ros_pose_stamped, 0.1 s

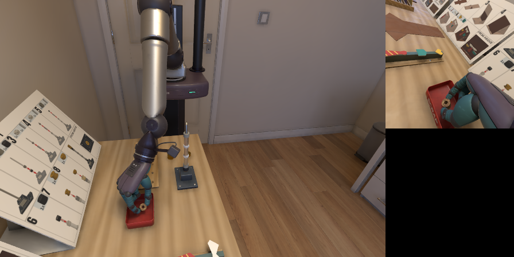R 652 -148 28, 14 11 -98, 64 -77 0, 10, tips 16 28 124, 16 61 126, 7 45 63, -10 43 56, -22 42 51. Camera 1030 -80 533, -82 17 -54, 18 98 3
pose: {position: {x: 0.6517, y: -0.1480, z: 0.0278}, orientation: {x: -0.936, y: -0.341, z: -0.085, w: 0.030}}
gripper: {position: 0.0104}
thumb: {thumb_x: 0.0160, thumb_y: 0.0279, thumb_z: 0.1245}
index: {index_x: 0.0162, index_y: 0.0613, index_z: 0.1258}
middle: {middle_x: 0.0069, middle_y: 0.0454, middle_z: 0.0627}
ring: {ring_x: -0.0100, ring_y: 0.0433, ring_z: 0.0556}
little: {little_x: -0.0219, little_y: 0.0418, little_z: 0.0507}

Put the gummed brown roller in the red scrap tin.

pose: {position: {x: 0.6498, y: -0.1481, z: 0.0546}, orientation: {x: -0.937, y: -0.338, z: -0.087, w: 0.030}}
gripper: {position: 0.0193}
thumb: {thumb_x: 0.0155, thumb_y: 0.0228, thumb_z: 0.1245}
index: {index_x: 0.0152, index_y: 0.0694, index_z: 0.1258}
middle: {middle_x: 0.0069, middle_y: 0.0439, middle_z: 0.0662}
ring: {ring_x: -0.0100, ring_y: 0.0413, ring_z: 0.0596}
little: {little_x: -0.0219, little_y: 0.0403, little_z: 0.0542}
